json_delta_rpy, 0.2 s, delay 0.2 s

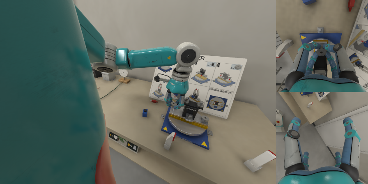R 330 -370 431, 57 50 -66, 73 -67 13, 126, tips 0 -73 123, 72 0 123, 0 72 123, -72 0 123. L 422 276 95, 0 0 -100, 22 98 0, 20, tips 0 12 123, 14 0 122, 0 -20 123, -19 0 123. Base. Head 60 33. Camera 121 77 369, 42 72 -54, 86 -51 0

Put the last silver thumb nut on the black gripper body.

{"left": {"grip": 0.04, "middle": {"middle_x": -1.0, "middle_y": 0.0, "middle_z": 0.0}}}
